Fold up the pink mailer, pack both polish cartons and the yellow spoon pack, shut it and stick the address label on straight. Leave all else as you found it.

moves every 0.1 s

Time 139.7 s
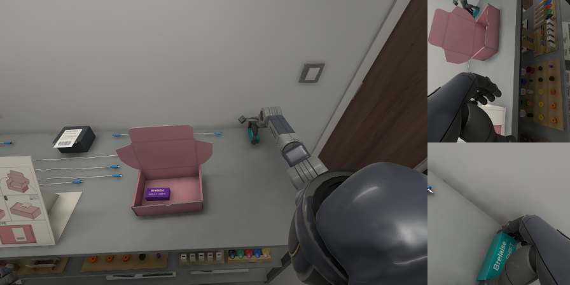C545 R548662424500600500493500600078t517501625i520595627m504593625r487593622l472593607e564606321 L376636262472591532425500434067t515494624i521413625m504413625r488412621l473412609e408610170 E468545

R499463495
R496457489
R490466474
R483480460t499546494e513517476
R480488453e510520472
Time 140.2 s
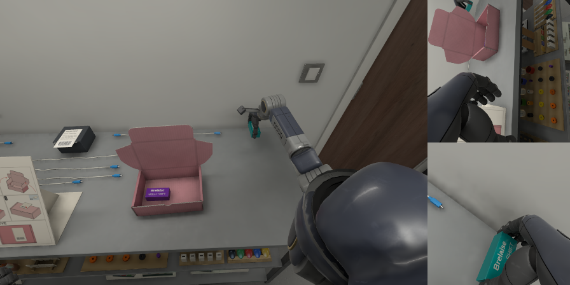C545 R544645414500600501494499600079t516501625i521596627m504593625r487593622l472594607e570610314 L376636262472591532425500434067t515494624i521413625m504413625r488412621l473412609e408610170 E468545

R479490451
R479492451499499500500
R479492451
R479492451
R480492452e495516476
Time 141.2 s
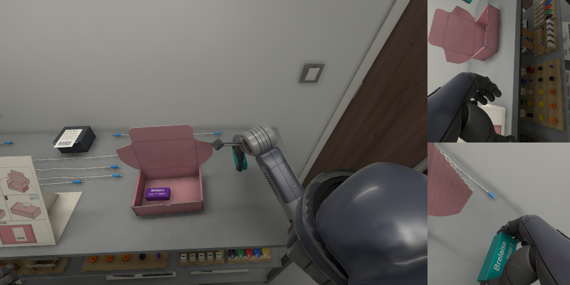C545 R521636361500600501493499600079t515501625i521595627m504593625r487593621l472594607e563630285 L376636262472591532425500434067t515494624i521413625m504413625r488412621l473412609e408610170 E468545

R478492452499499500500
R474494455e483508484
R467497461499499500500e487504495
R459502476e492499516
R453507490499499500500e494494535
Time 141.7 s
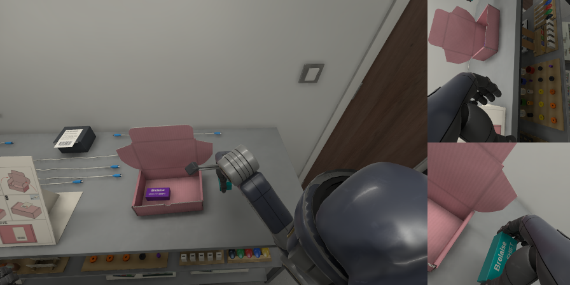C545 R504633341500600501492499600079t514500625i521595627m504593625r487593621l472594607e555634281 L376636262472591532425500434067t515494624i521413625m504413625r488412621l473412609e408610171 E468545

R450510501e490490544
R451511508e484488544
R451511510
R453512509500499501500
R463519507
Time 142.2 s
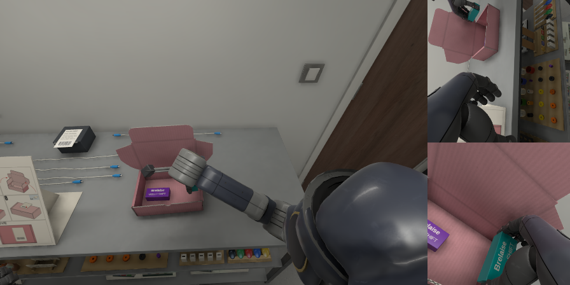C545 R476639344500600500491500600079t514500625i521595627m504593625r487593621l472594607e545627303 L376636262472591532425500434067t515494624i521413625m504413625r488412621l473412609e408610170 E468545

R475528504
R488534502
R498536500e506507485
R502532499
R502525500
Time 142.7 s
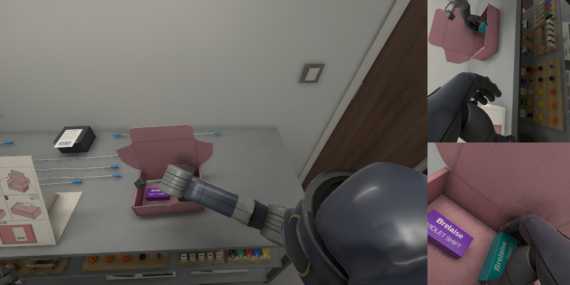C545 R469657345500600500491500600079t514500625i521595627m504593625r487593621l472594607e544630299 L376636262472591532425500434067t515494624i521413625m504413625r488412621l473412609e408610170 E468545

R502514500t501546494i500482502
R501504499
hold
hold
R502505500
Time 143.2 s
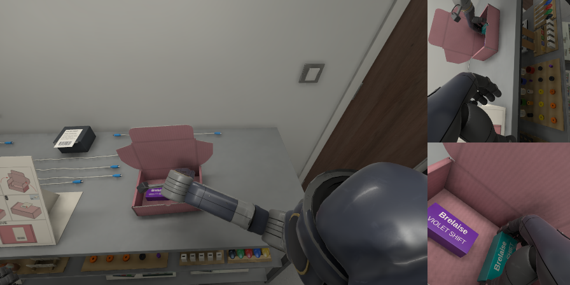C545 R469661345500600500490500600079t515500625i521596627m504593625r487593621l472594607e545631296 L376636262473591532425500434067t515494624i521413625m504413625r488412621l473412609e408610170 E468545

R502510500
R501507499
R501502499
hold
hold
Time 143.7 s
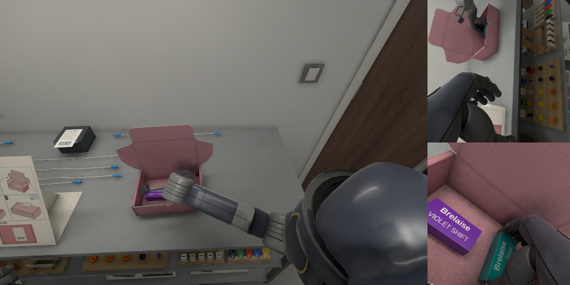C545 R469664345500600500490500600079t515500625i521596627m504593625r487593621l472594607e545631295 L376636262473591532425500434067t515494624i521413625m504413625r488412621l473412609e408610170 E468545

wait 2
R501499500t500524500i500491502m500491500r501495501
Rt501500500i500499500m500499500r500500501
Rt500499500i500501500m500501500r500501500l500502500
Rt500499501i499500500m500503500r500503499
Rt500500501i500502500m500505500r500505499l500504499
Rm500505500l500503499
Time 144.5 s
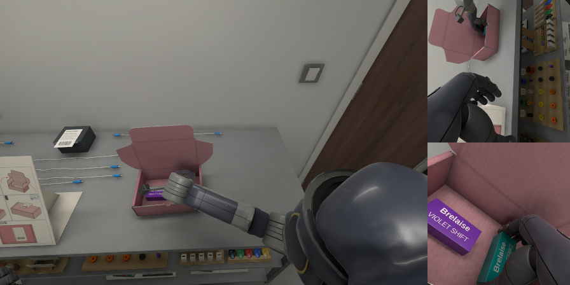C545 R469664346500600500490500600091t514493624i521600626m504597625r487597621l472597606e545631295 L376636262473591532425500434067t515494624i521413625m504413625r488412621l473412609e408610170 E468545

Rm500503500r500503500
hold
Rt500504501
hold
R501499500t501505501
hold
R501491500t501505501
R501477499
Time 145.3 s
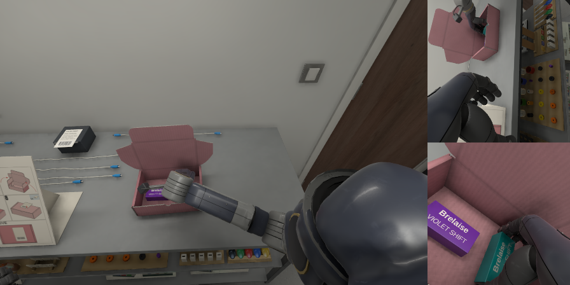C545 R469661346500600500491500600090t515494625i521600626m504599625r487599621l472598606e545631295 L376636262473591532425500434067t515494624i521413625m504413625r488412621l473412609e408610170 E468545

R501463499e496491520
R501453499t500504501e493487527
R503450497504496502500t500505501e497490520
R505453493510490505500
R508458490514485506500t500506501
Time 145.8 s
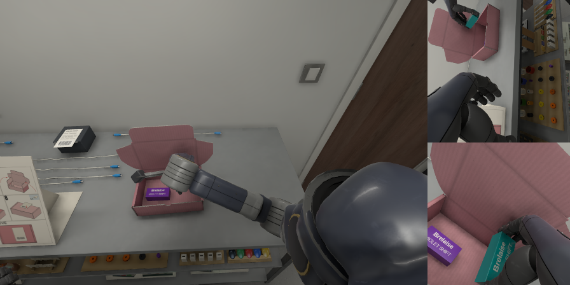C545 R470636344494599510481489597089t515496625i521601626m504599625r487599621l472598606e545627303 L376636262473591532425501434067t515494624i521413625m504413625r488412621l473412609e408610170 E468545

R508463488515483507500i500499500
R509463487513481504500t500506501e522501488
R509458487508478499500i500498500e516489514
R510457490503478492500t500507502e506476540
R510459494498479487500e495464556
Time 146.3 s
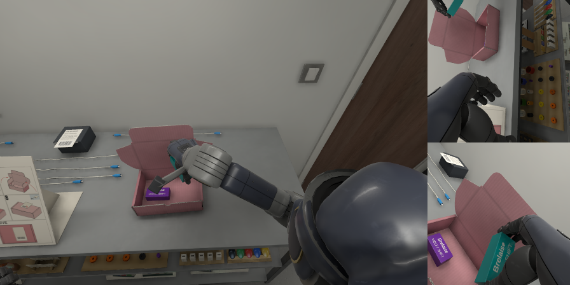C545 R474616339488597523448474582089t514495625i521600626m504599625r487599621l472598606e553624307 L376636262473591532425500434067t515494624i521413625m504413625r488412621l473412609e408610170 E468545

R510460502496479486500t501509502e494459553
R511463512498477487500i499498500
R514466522501476490500i499498500
R517470532503476494500t501510502
R517474538504475497500
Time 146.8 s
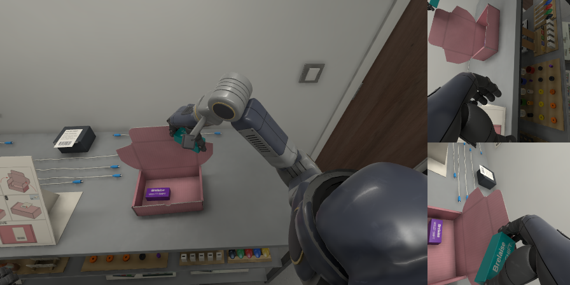C545 R482595350500598521412490547090t515495625i521600626m504599625r487599621l472598606e557605325 L376636262472591532425500434067t515494624i521413625m504413625r488412621l473412609e408610170 E468545

R517476540504475497500t500511502i500498500
R515479537505478498500i500499500
R512483530504481499500
R508488519503487499500t501511502
R504494507i500499500
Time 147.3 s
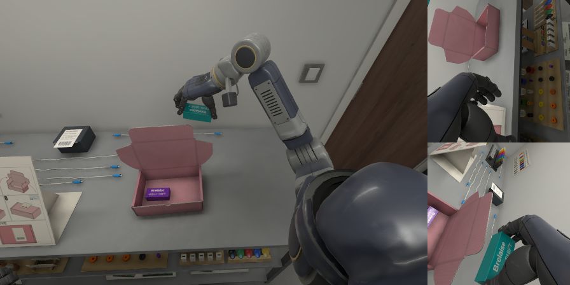C545 R488586366495596527401491514089t515496625i521601626m504599625r487599621l472598606e561596329 L376636262472591532425500434067t515494624i521413625m504413625r488412621l473412609e408610170 E468545

Rt501511502
R501500499i500500499
R501500499
hold
Rt501502500i500502499m500496500r500495500l500497501
Rt500497499m500495500r500494500
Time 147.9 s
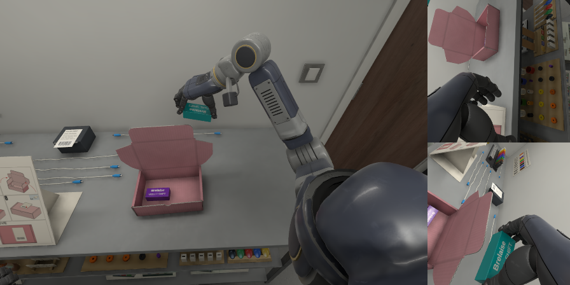C545 R488586366495596527401491514088t515497625i521603625m504598625r487598621l472597606e561596329 L376636262472591532425500434067t515494624i521413625m504413625r488412621l473412609e408610170 E468545

Rt500496499r500494500
Rm500495500r500494500l500495502
Rt500498500m500495500r500494500l500488503
Rt500499500m500495500r500494500
Ri500504499m500495500r500494500
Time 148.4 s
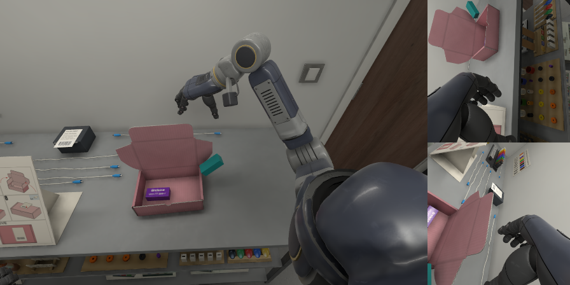C545 R488586366495596527401491514088t515492624i521600626m504591625r487588621l472587609e561596329 L376636262472591532425500434067t515494624i521413625m504413625r488412621l473412609e408610170 E468545

Rm500495500r500494500l500496500
Rm500495500r500495500l500496500
Rm500495500r500495500
Rm500495500r500495500l500496500
Rm500495500r500495500
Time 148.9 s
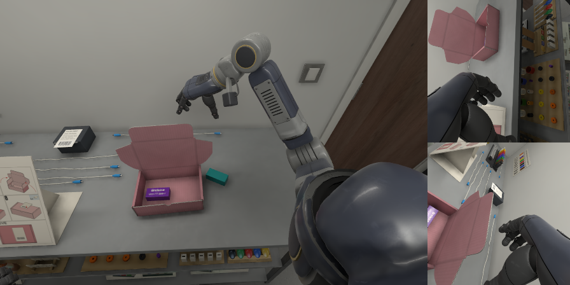C545 R488586366495596527401491514086t515492624i521604625m504583625r487580621l473580610e561596329 L376636262472591532425500434067t515494624i521413625m504413625r488412621l473412609e408610170 E468545

Rm500495500r500495500l500496500
Rm500495500r500495500l500497500
Rm500495500r500495500l500496500
Rm500495500r500495500l500496500
Rm500495500r500495500l500496500
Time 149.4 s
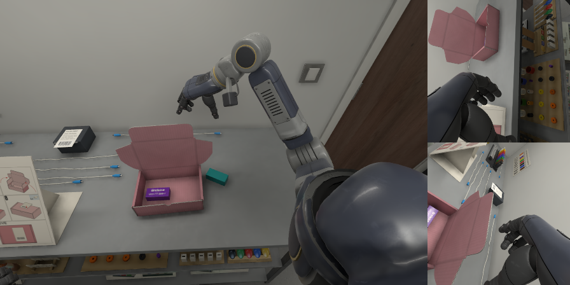C545 R488586366495596527401491514082t515492624i521604625m504574625r487571621l473573610e561596329 L376636262472591532425500434067t515494624i521413625m504413625r488412621l473412609e408610170 E468545

Rm500495500r500495500l500496500
Rm500495500r500496500l500495500
Rm500495500r500496500l500495500
Rm500495500r500496500l500495500
Rm500495500r500496500l500495500
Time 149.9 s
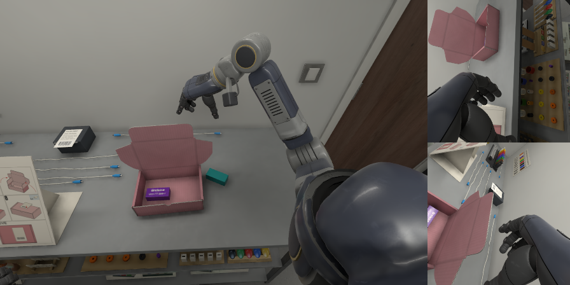C545 R488586366495596527401491514078t515492624i521604625m504567626r487564621l473566610e561596329 L376636262472591532425500434067t515494624i521413625m504413625r488412621l473412609e408610170 E468545

Rm500495500r500495500l500494500
Rm500494500r500495500l500494500
Rm500494500r500495500l500494500
Rm500494500r500495500l500494500
Rm500494500r500495500l500494500
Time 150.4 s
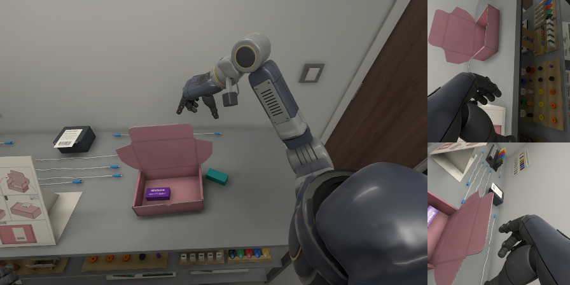C545 R488586366495596527401491514074t515492624i521604625m504558626r487557621l473557610e561596329 L376636262472591532425500434067t515494624i521413625m504413625r488412621l473412609e408610170 E468545

Rm500494500r500495500
Rm500494500r500495500
Rt500508502i500495502m500499499r500520500l500521500
Rt500503500i500497501m500498500r500511501l499513501
Rt500503500i500496501m500499500r501495500l500496499
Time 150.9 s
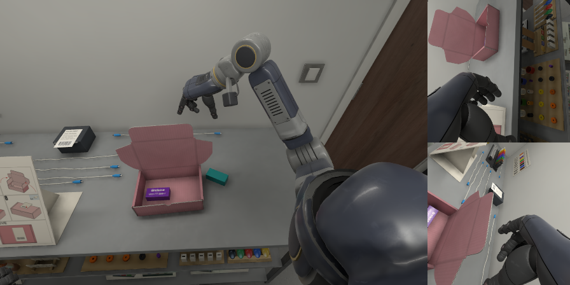C545 R488586366495596527401491514064t515497626i521601626m504552625r487566622l472567610e561596329 L376636262472591532425500434067t515494624i521413625m504413625r488412621l473412609e408610170 E468545

Rt500500499i500497500r501493499l501491499
Rt500502499r500492499l501491499
Rt500503499i500498499r500495499l501495499
Rt500504500i500497500r500495500
Rt500506500i500497500r500496500
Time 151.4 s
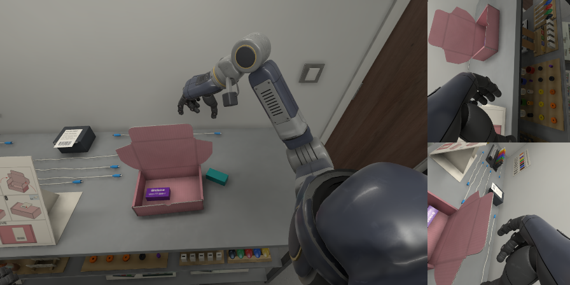C545 R488586366495596527401491514058t515500624i521596626m504550626r487552622l473553609e561596329 L376636262472591532425500434067t515494624i521413625m504413625r488412621l473412609e408610170 E468545

Rt500506500i500496500
Rt500506500
Rt500508500i500497500
Rt500510500i500496500
Rt500510500
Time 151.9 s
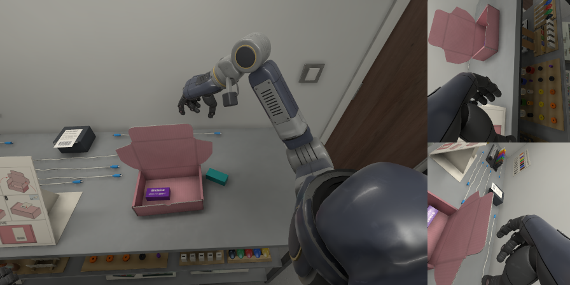C545 R488586366495596527401491514044t515511624i521591626m504550626r487551622l473553609e561596329 L376636262472591532425500434067t515494624i521413625m504413625r488412621l473412609e408610170 E468545

Rt500510500i500497500
Rt500509500i500496500
Rt500508500
Rt500508500i500496500
Rt499507500i501496500
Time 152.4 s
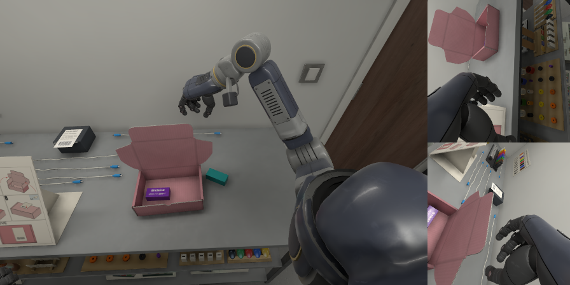C545 R488586366495596527401491514028t516524624i520585626m504550626r487551622l473553609e561596329 L376636262472591532425500434067t515494624i521413625m504413625r488412621l473412609e408610170 E468545

Rt499507500i501496500
Rt500506500i500496500
Rt500506500i500495500
R500499498t500506500i500495500
R495498489499505501500t500506500i500495500
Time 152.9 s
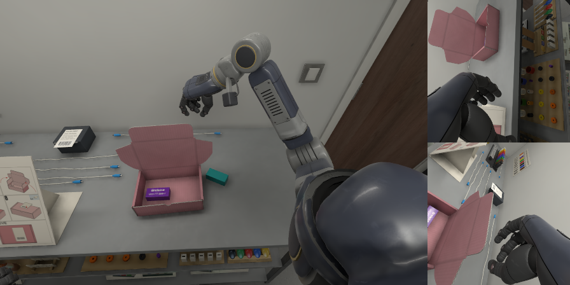C545 R488586366495596527401491514016t515533625i521579626m504550626r487551622l473553609e561596329 L376636262472591532425500434067t515494624i521413625m504413625r488412621l473412609e408610170 E468545

R489497479498510501500t500506500i500494500
R483496468497514501500t500505500i500494500
R478496461496518502500t500505500i500494500
R476498458496521502500t500504500i500494500e480488512
R477503460496523502500i500494500e485477515
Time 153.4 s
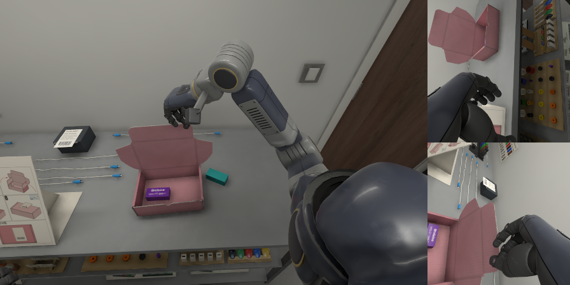C545 R477585348499598522410490543003t515542625i521569626m504551626r487551622l473553609e554594333 L376636262472591532425500434067t515494624i521413625m504413625r488412621l473412609e408610170 E468545

R481515469495525503500i500494500e490477512
R486527480494525503500i500494500e493483507
R492539492494524503500i500494500e498497501
R496547502495523503500i500494500e501515495
R499550507496522503500i500493500e500525490
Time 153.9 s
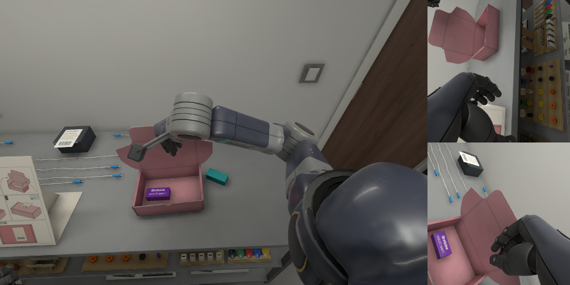C545 R470602340503599512439492579000t515543625i521560626m504551626r487551622l473553609e551589336 L376636262473591532425500434067t515494624i521413625m504413625r488412621l473412609e408610170 E468545

R499550508496521503500i500493500
R499551508496521502500i500493499
R499551507496521502500t500506498i500496498m500498499
R500550507496520502500t501512495i499495497m500497498e496524485
R500548507496519502500t500507498i499498499m500498499e496520486
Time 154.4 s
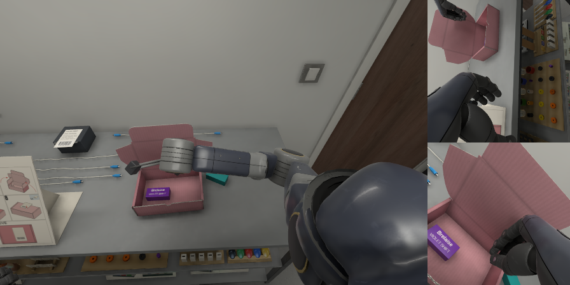C545 R469628343501600504472497596000t515543625i521553625m504550626r487551622l473553609e549605327 L376636262472591532425500434067t515494624i521413625m504413625r488412621l473412609e408610170 E468545

R500545505498514502500t500504498i500498499m500499499e498518486
R500542503499508501500t500503499e501521482
R501539501
R501536499
R502530499
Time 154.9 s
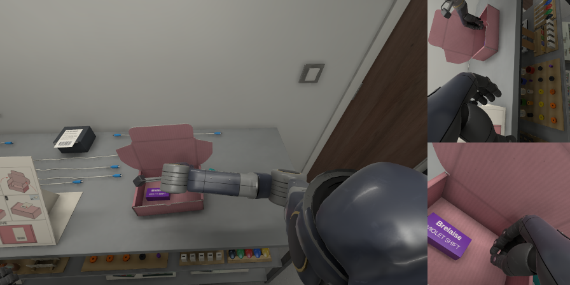C545 R469654345500600500490500599000t515544624i521554625m504551625r487551622l473553609e550615318 L376636262472591532425500434067t515494624i521413625m504413625r488412621l473412609e408610170 E468545

R502524500
R501518500
R501512500e501501499
R501506499
hold
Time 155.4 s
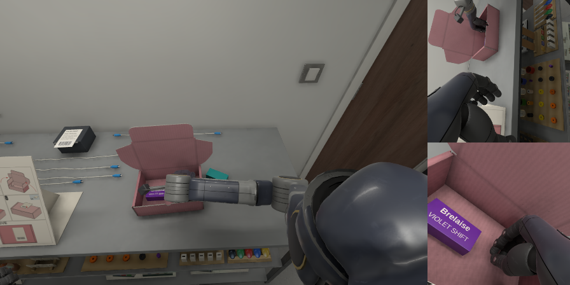C545 R469663346500600500490500599000t515544624i521554625m504551625r487551622l473553609e551617316 L376636262473591532425500434067t515494624i521413625m504413625r488412621l473412609e408610170 E468545

hold
hold
R501484499t500500499i499501500m500502500r500503501l499503501
R501469497t500486502i500513502m500511501r499514502l497512503
R502458496500501500500t500470501i501521501m499530502r500525501l498528502e495490512
R506454496500502500500t500466500i500523500m500531500r500527500l500527500e495488514
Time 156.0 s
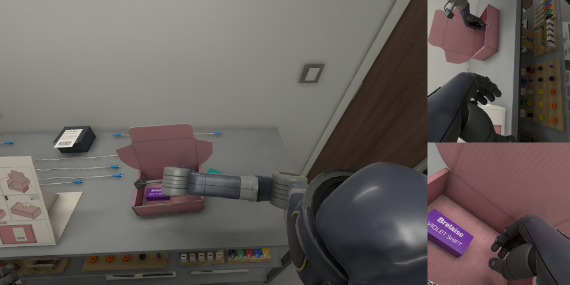C545 R469654345500600500490500600007t515537625i521561626m504557626r487559623l471561611e550615319 L376636262472591532425500434067t515494624i521413625m504413625r488412621l473412609e408610170 E468545

R520461498500506501500i500520499r501518499e506492507
R536472501500511501500m501510498r501511499l502511498
R546483504500514501500r500507499
R551493507500516501500e531505483
R551498513500517502500e531504481
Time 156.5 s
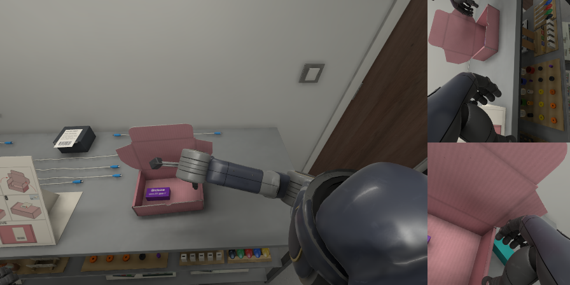C545 R485638345498600501508499600063t515508624i521585626m504586625r488585622l472588610e560614316 L376636262473591532425501434067t515494624i521413625m504413625r488412621l473412609e408610170 E468545

R548500520500518502500l500501499e527503482
R543505526500518501500e520502484
R536510528500517501500l500502499e513502487
R522518522500512501500e506504490
R508526514500507500500e500506492
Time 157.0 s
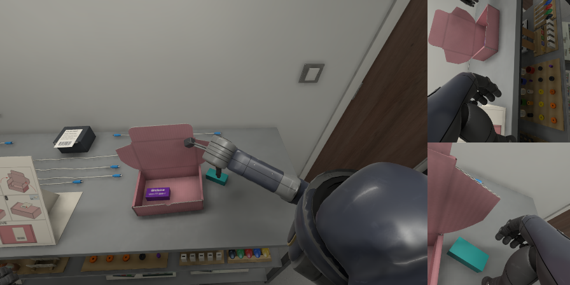C545 R508643359495600502541501591063t515507624i521585626m504586625r487587622l473586610e570616307 L376636262472591532425500434067t515494624i521413625m504413625r488412621l473412609e408610170 E468545

R499528508e496506494
R495525503501501500500e496506496
R496515501e497504498
hold
hold
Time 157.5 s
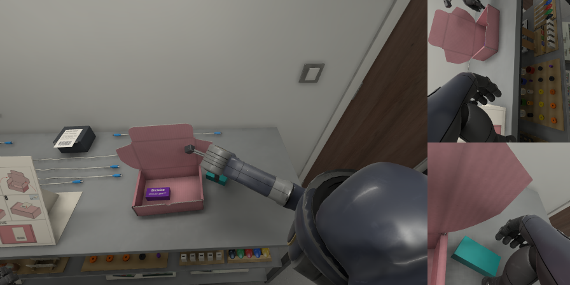C545 R507653361495600502544500590063t515507624i521585626m504586625r487587622l473587610e569618305 L376636262472591532425500434067t515494624i521413625m504413625r488412621l473412609e408610170 E468545

hold
R495511502t500506500i500495499m500495500r500495500l499499499
R490523505i500495499l499499499
R491525504t500506500i500495500m500495500r500495500l499500499
R495521502t500505500i500495500m500495500r500495500l499503498
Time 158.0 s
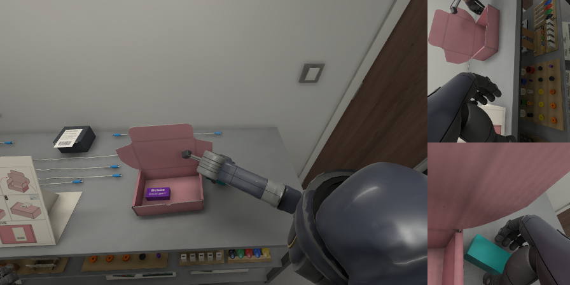C545 R504662363495600502543500590052t515513624i521580625m504581625r487581622l473582611e566620304 L376636262473591532425500434067t515494624i521413625m504413625r488412621l473412609e408610170 E468545

R498512500t500504500i500495500m500495500r500495500l499503498
Rt500504500i500495500m500495500r500495500l499506498
Rt500504500i500496500m500496500r500494500l499508498
Rt500504500i500496500m500496500r500494500
Rt500504500i500496500m500496500r500494500
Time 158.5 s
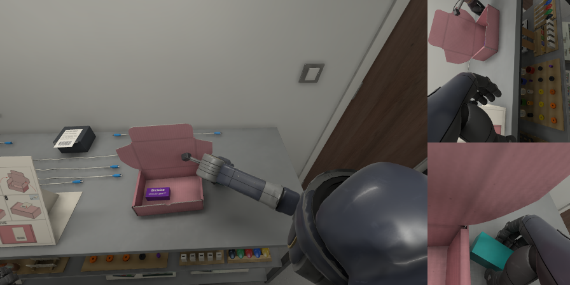C545 R503664363495600502543500590039t515519624i521573625m504574625r487572622l473589609e565621304 L376636262472591532425500434067t515494624i521413625m504413625r488412621l473412609e408610170 E468545

Rt500503500i500496500m500496500r500494500
Rt500504500i500496500m500496500r500494500
R501500499t500499500i500501500m500496500r500499499
Rm500496500
Rt500508499i499497500m500499500r500498499
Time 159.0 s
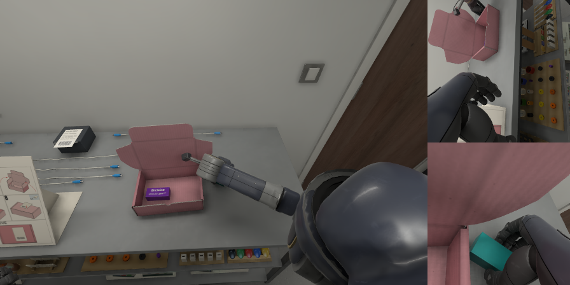C545 R503664363495600502543500590037t515519624i521572625m504569625r487569621l472590609e565621304 L376636262472591532425500434067t515494624i521413625m504413625r488412621l473412609e408610170 E468545

Rt502527493i499487497m500495498l500499500
Rt504541485i499479494m500491497r501495499l500498501
Rt504544481i499477492m500488495r501494498l500498501
R501498500i499475491m500486495r501493498l500497501
R504489499l500499500e503495504
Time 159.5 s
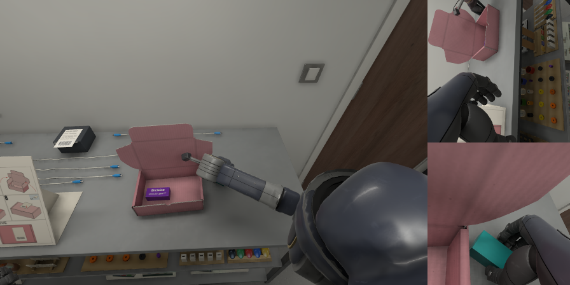C545 R503664363495600502543500590031t516524624i520570625m503569625r488568621l472587610e565621304 L376636262472591532425500434067t515494624i521413625m504413625r488412621l473412609e408610170 E468545

R507477497m501486495r500494499e506493506
R511466494i501474491e508492505
R512459491500499500500e509492505
R503459484500495500500e506492506
R491465477500490500500e501493509
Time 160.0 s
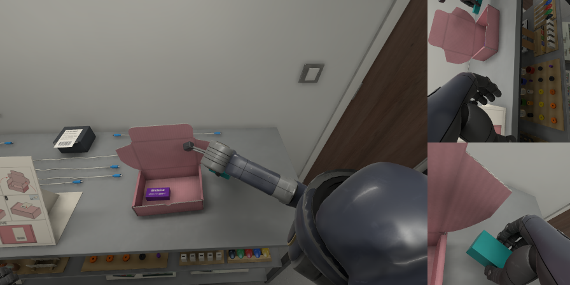C545 R506644357495600503539500592030t517524624i520570625m504569625r487567621l473584611e569617306 L376636262472591532425500434067t515494624i521413625m504413625r488412621l473412609e408610170 E468545

R478475471500485500500t501542481r501494498e494495511
R466484469499483500500e486497514
R458492476500482499500e479497518
R454498485500481500500e475496519
R452503494499482500500e474495519
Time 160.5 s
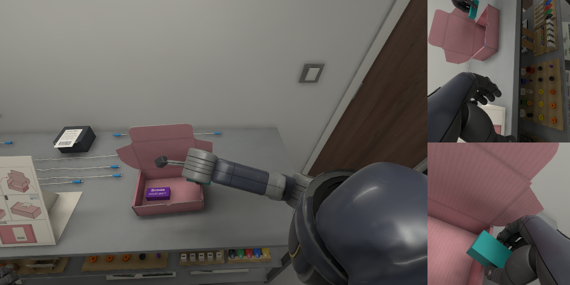C545 R488638346495600501509500600030t517524624i520570625m504569625r488567621l473584611e561615315 L376636262472591532425500434067t515494624i521413625m504413625r488412621l473412609e408610170 E468545

R453508500500484500500e474494517
R464518501500488501500t500542481e483499507
R477528501500492501500e493505498
R490534500500496501500e500508491
R499535500e505509488
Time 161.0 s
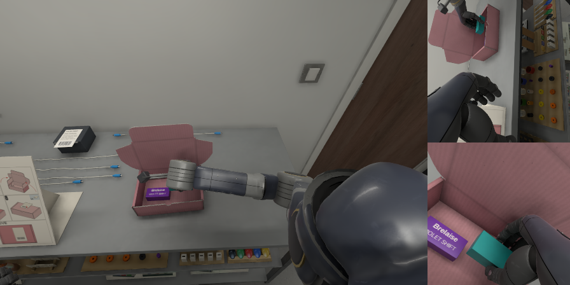C545 R470652346495600499489500599030t516524624i520570625m504569625r488568621l473584611e553615317 L376636262473591532425500434067t515494624i521413625m504413625r488412621l473412609e408610170 E468545

R502530500e505509489
R502524500e503507492
R501519499
R501514499
R501507499
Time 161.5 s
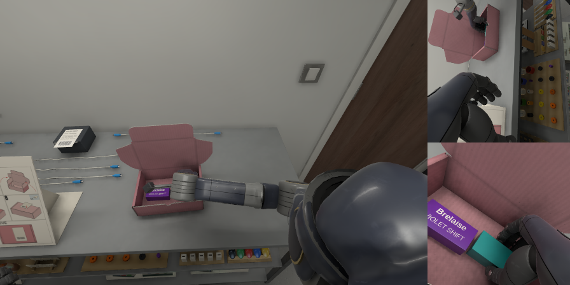C545 R470663346495600499489500599030t516524624i520570625m504569625r488568621l473585610e555619313 L376636262473591532425500434067t515494624i521413625m504413625r488412621l473412609e408610170 E468545

R502501500t500542481
hold
R501500500
Rt499533488i500481494m501490496r500495499
Rt499512498i500493499m500496499r500498500l500501500
Rt500499500i500501500m500501500r500501500
Rt500498500i500502500m500502500r500502500l500502499
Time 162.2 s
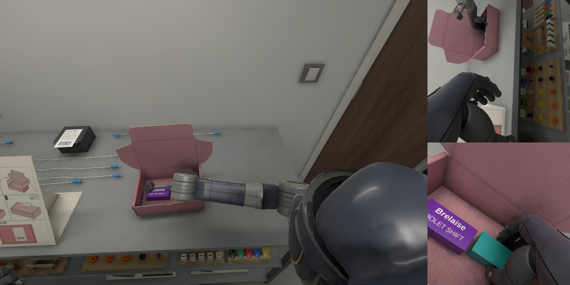C545 R470663346495600499489500599032t515522624i520570625m504569625r487568622l473585611e555619313 L376636262472591532425500434067t515494624i521413625m504413625r488412621l473412609e408610170 E468545

Rt500498499i500503500m500503500r500503500l500503499
Rt500497500i500504500m500504500r500504500l500505499
Rt500488500i500512500m500511500r501508500l499514495
R501499500t500486500i500514500m500514500r500514500l500512495
Rt500490500i500510500r500514500l500510496
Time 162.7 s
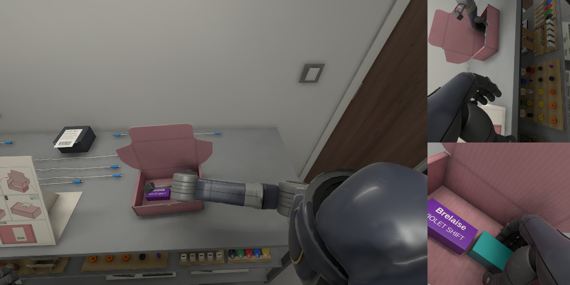C545 R470664346495600499489500599050t516514624i520580625m504578625r488576622l472594608e555619313 L376636262473591532425500434067t515494624i521413625m504413625r488412621l473412609e408610170 E468545

hold
Rl500501500
Rr500501500l500498501
Rl500496502
R501499499t499500500l500496502
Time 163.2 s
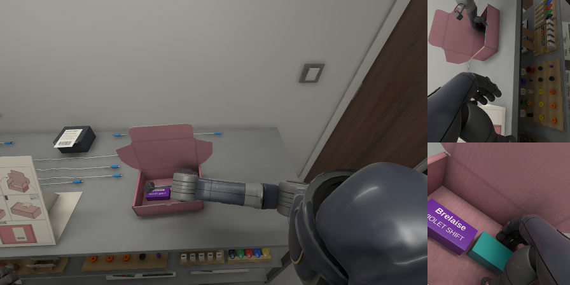C545 R470663346495600499489500599065t516506624i521587625m504586625r487587622l473597606e555619313 L376636262473591532425500434067t515494624i521413625m504413625r488412621l473412609e408610170 E468545

Rl500496502
Rl500495502
R501497500l500494502
R501485500
R501472499
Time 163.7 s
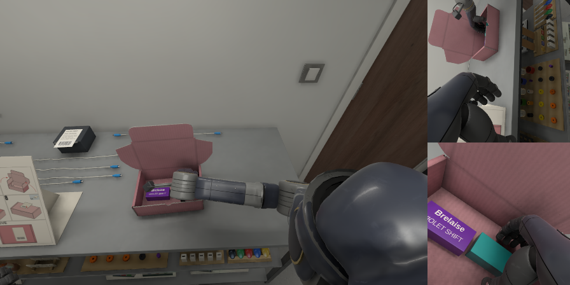C545 R470661346495600499490500599065t515506624i521587625m504586625r487587622l472589609e555618313 L376636262473591532425500434067t515494624i521413625m504413625r488412621l473412609e408610170 E468545

R501461499e496489514
R502455499500499500500e496485518
R507453498502494499500e502483516
R514454497503488498500e512483512
R521457495504482497500e524482508
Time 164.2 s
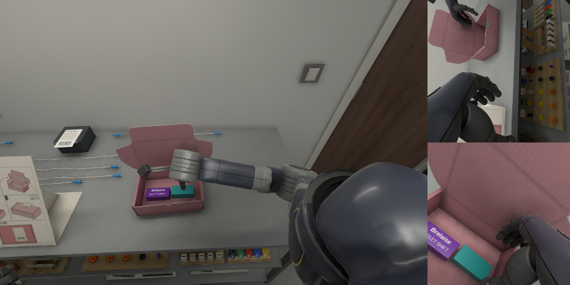C545 R472639346496600501483498599065t515506624i521587625m504586625r487587622l472589609e556611321 L376636262473591532425500434067t515494624i521413625m504413625r488412621l473412609e408610170 E468545

R525461494505478497500e533481503
R527463494505477497500e536480499
R526464495505477497500e536479496
R523464498505476497500
R519465503505476497500
